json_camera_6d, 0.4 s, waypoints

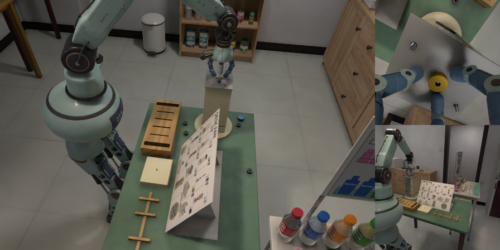R 137 -210 1229, -2 70 72, 13 -71 69, 39, tips 0 -29 146, 23 13 146, -23 13 146. Base. Camera 1041, 3 -70 -72
{"arm": {"position": [0.137, -0.210, 1.229], "rotation": [-0.991, -0.107, 0.078, 0.131, -0.710, 0.692], "gripper": 0.039, "thumb": [0.000, -0.029, 0.146], "index": [0.023, 0.013, 0.146], "middle": [-0.023, 0.013, 0.146]}, "base": [0.000, 0.000, 0.000]}

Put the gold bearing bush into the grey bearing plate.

{"arm": {"position": [0.138, -0.217, 1.222], "rotation": [-0.991, -0.107, 0.078, 0.131, -0.710, 0.692], "gripper": 0.035, "thumb": [0.000, -0.027, 0.146], "index": [0.024, 0.014, 0.147], "middle": [-0.024, 0.014, 0.147]}, "base": [0.000, 0.000, 0.000]}
